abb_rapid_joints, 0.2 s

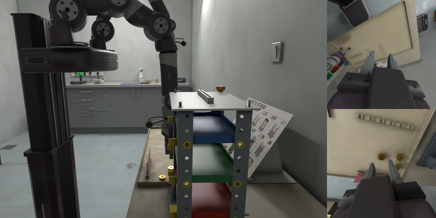R joints -18 72 35 70 5 3 -8, 387 -80 83, 0 1 -100, 35 -94 0, 39. L joints 19 20 17 113 0 30 126, 386 302 420, 0 0 -100, 57 82 0, 39. Torso joints 982. Base. Camera 368 -927 444, -1 98 -20, 100 1 -1
T_ROB_R: MoveAbsJ [-18.2,72.0,35.0,69.9,5.4,2.8,-7.5], vmax, fine, tool0;
T_ROB_R: g_MoveTo 39.1;
T_ROB_L: MoveAbsJ [19.0,20.2,16.5,113.3,-0.3,29.9,126.3], vmax, fine, tool0;
T_ROB_L: g_MoveTo 39.0;
Set_torso [982.4];
Set_base [0.0,0.0,0.0];

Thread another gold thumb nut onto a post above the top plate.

T_ROB_R: MoveAbsJ [-18.2,78.5,32.9,64.9,4.4,3.3,-6.6], vmax, fine, tool0;
